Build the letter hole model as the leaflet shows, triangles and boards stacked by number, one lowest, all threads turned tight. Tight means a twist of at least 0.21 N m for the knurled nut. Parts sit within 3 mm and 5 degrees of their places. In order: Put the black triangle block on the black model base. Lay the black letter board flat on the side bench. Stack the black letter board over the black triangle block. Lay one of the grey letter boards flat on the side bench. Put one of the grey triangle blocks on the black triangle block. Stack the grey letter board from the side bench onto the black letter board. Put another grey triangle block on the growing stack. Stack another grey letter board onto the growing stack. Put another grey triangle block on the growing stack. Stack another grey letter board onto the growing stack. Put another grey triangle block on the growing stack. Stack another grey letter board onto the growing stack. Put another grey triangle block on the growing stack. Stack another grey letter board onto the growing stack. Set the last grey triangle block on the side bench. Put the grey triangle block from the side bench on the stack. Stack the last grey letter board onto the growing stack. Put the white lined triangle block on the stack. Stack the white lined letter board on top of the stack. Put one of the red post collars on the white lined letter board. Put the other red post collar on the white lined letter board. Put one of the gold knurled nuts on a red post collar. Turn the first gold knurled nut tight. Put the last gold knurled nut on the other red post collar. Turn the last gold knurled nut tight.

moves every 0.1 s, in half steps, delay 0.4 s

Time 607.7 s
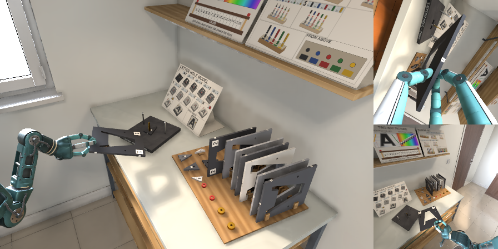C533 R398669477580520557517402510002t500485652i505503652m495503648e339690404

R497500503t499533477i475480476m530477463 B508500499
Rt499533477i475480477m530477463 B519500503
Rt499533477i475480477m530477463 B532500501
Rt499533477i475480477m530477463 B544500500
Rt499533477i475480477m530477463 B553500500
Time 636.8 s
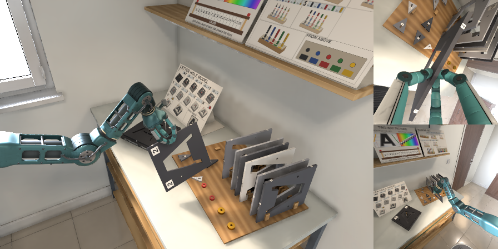C533 R481655462557582491545460420002t500485652i505503651m495503650e408640428

R506512502487474484500
R505510504487474484500
R502506505490474483500
R500506506492474483500
R500506506494472484500
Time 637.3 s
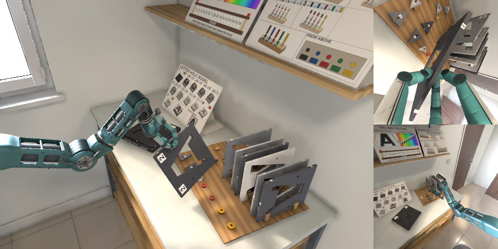C533 R482660462569572495554444437002t500485652i505503651m495503650e405646428

R498508506494472484500
R495508507494472484500
R493510506496472483500
R492510508496472483500
R488514508498470484500
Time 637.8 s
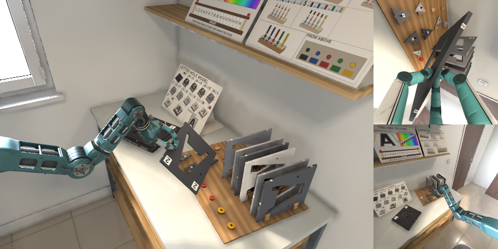C533 R483662464579560510558430458002t500485652i505503651m495503650e400654425

R483516508498470484500
R482520507500470485500
R480520507500470485500
R478520506500472485500
R474520504500472485500
